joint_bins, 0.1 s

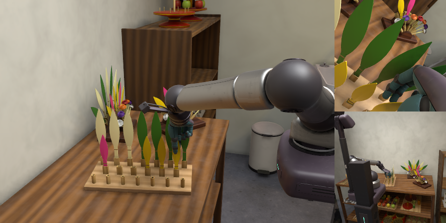R joints -71 65 -79 112 36 48 61, 474 4 127, 0 0 -100, 20 -98 0, 20, tips 15 30 124, 23 65 126, 6 64 125, -10 40 67, -22 39 60. Torso joints 684. Base. Camera 219 935 619, 27 -89 -35, -96 -29 -1

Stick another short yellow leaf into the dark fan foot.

128 128 128 128 128 128 128 12 129 138 127 126 122 127 126 121 126 128 128 128 128 128 128 128 128 128 128
